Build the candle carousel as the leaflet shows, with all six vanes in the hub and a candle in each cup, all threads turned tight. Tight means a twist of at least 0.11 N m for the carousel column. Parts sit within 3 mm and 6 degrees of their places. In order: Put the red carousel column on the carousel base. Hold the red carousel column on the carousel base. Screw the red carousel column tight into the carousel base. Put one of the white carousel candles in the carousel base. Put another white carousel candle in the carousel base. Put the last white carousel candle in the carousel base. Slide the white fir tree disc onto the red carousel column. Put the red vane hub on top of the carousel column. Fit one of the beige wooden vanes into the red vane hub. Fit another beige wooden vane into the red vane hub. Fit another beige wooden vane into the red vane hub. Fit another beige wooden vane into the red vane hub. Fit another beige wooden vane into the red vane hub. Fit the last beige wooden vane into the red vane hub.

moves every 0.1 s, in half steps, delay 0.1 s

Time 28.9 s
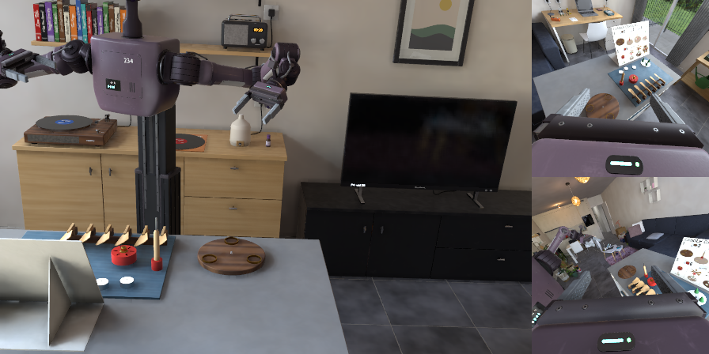C521 R328592679591517461458523412110e254616775 L491615664446553435421495561110e500607772

B500528537
B499536548
B498543557
B498548564
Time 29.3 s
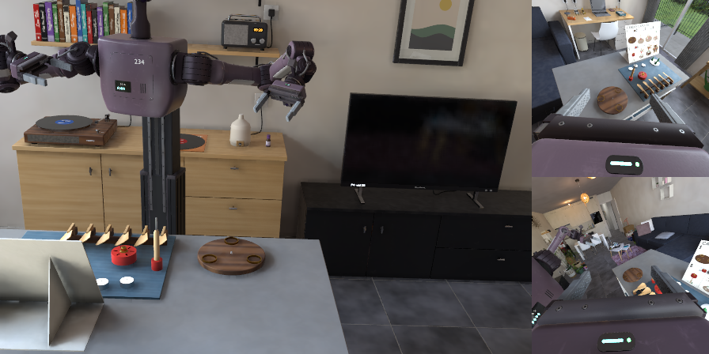C521 R349593670594517471468523408110e265616758 L512615672453553429415495552110e510607781

B498552569
B497554573
B497555575
B497555575
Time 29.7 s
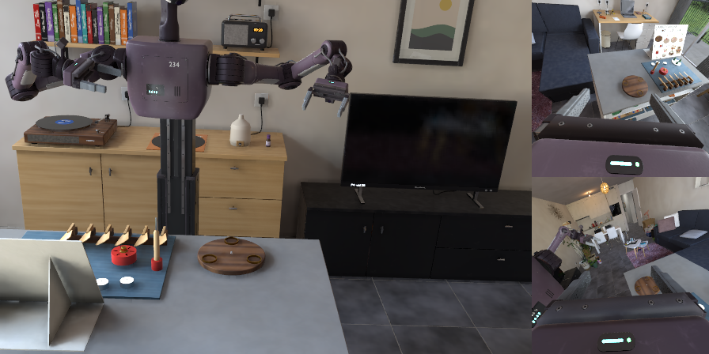C521 R395592660598517492488523403110e294616728 L554615696469553421406495533110e528607802

B497553571
B497549566
B498544560
B499538551
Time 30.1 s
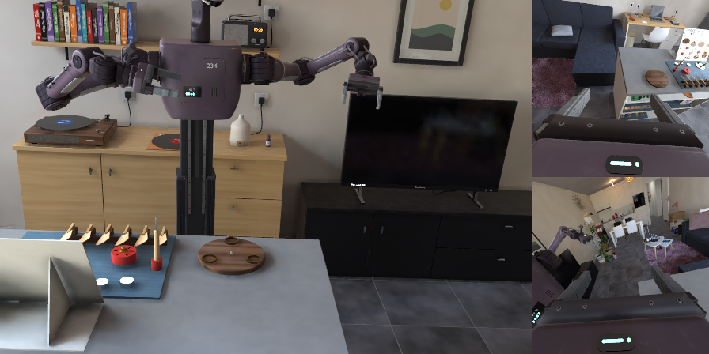C521 R444592659597517514510523403110e329616703 L591615730487553416401494512110e542607827

B500530540
B500521529
B500512517
hold
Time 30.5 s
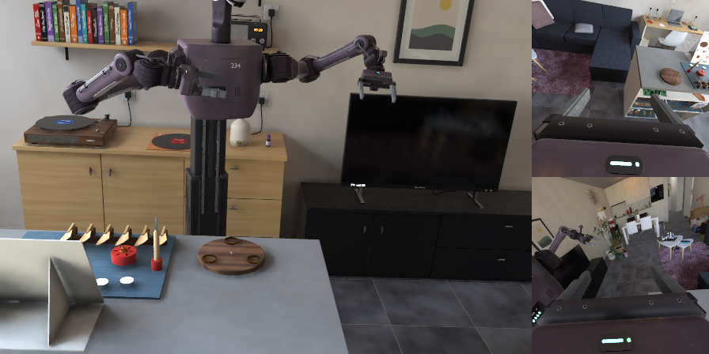C521 R472592664595517526522523405110e352615693 L609615754498553415400494499110e547607843

hold
hold
hold
hold
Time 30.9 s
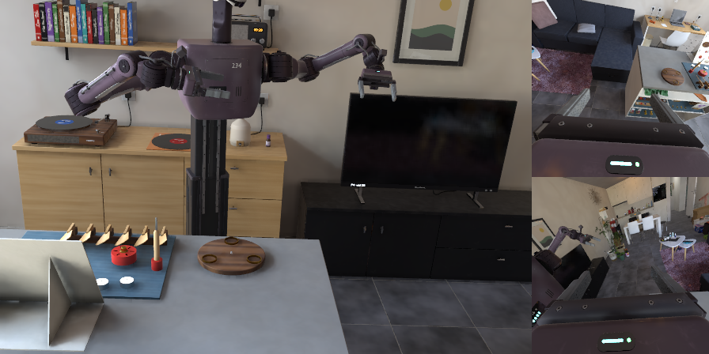C521 R472592664595517527523523405110e354615692 L608615755499553415400495498110e547607845

hold
hold
hold
hold
